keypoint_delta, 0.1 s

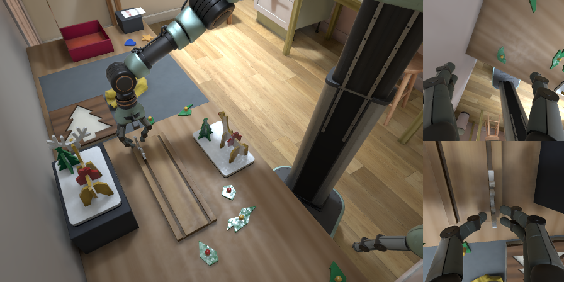R -249 707 599, 0 99 -12, -87 -6 -49, 22, tips 0 -20 145, 12 19 147, -12 19 146. L 338 516 137, 0 100 0, -81 0 58, 126, tips 0 75 145, 12 -74 147, -12 -74 147. Base. Camera 762, 0 76 64, 100 0 0

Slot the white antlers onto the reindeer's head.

R500511500503500503495499499t500500500i500500500m500500500 L500500500501500501501500501 B500500500
